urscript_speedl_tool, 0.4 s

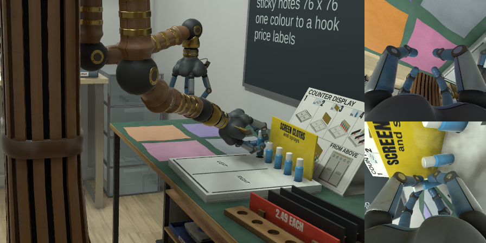R 299 457 1735, 80 44 40, -60 63 50, 27, tips 0 -20 177, 23 -1 177, -2 27 177, -23 0 177. L 40 371 1926, 0 100 0, 100 0 9, 60, tips 0 40 179, 40 0 179, 0 -40 179, -40 0 179. Base. Camera 548, 1 23 97, 100 -4 0

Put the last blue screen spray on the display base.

speedl(in_tool([0.005, 0.003, 0.005, 0.00, 0.03, -0.04]), a=5) # right
rq_move(240) # right
set_thumb([0.000, 0.000, 0.000]) # right
set_index([0.000, 0.000, 0.000]) # right
set_middle([0.000, 0.000, 0.000]) # right
set_ring([0.000, 0.000, 0.000]) # right
speedl(in_tool([0.000, 0.000, 0.000, 0.00, 0.00, 0.00]), a=5) # left
rq_move(176) # left
set_thumb([0.000, 0.000, 0.000]) # left
set_index([0.000, 0.000, 0.000]) # left
set_middle([0.000, 0.000, 0.000]) # left
set_ring([0.000, 0.000, 0.000]) # left
set_base([0.000, 0.000, 0.000])
